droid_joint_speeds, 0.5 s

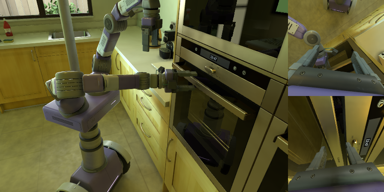R joints 31 52 64 108 6 -39 22, 640 -3 1184, 91 42 0, 0 0 100, 57. L joints -48 38 -31 38 0 115 22, 430 13 1311, 0 0 -100, 0 100 0, 94. Torso joints 224. Camera 763 -807 1560, -35 79 -50, 91 41 1

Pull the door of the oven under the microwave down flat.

[-0.11, 0.07, -0.06, -0.18, 0.01, 0.07, -0.04, 0.49, 0.01, 0.00, 0.00, -0.01, 0.00, 0.00, 0.00, 0.00, 0.000]
